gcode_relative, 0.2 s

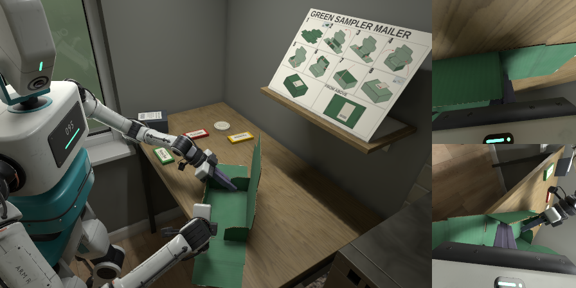R 514 -38 39, 11 74 -67, 9 66 74, 0. L 618 144 20, 73 -11 -67, 15 99 0, 2. Base. Camera 506 -677 775, 4 83 -56, 100 -4 2

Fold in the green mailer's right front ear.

T1 G91 G1 X21.7 Y-13.7 Z19.6
T2 G91 G1 X0.0 Y0.0 Z0.0 A0.0 B0.0 C0.0 S0.0
